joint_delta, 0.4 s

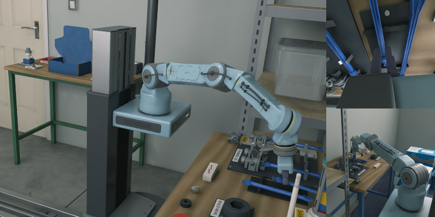R joints 30 73 -21 36 8 78 -71, 681 -412 31, 18 2 -98, 6 -100 -1, 10. Torso joints 511. Base. Camera 639 -1493 566, -32 89 -31, 93 36 7

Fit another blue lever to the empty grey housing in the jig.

R459406514671538399520497 B500500500
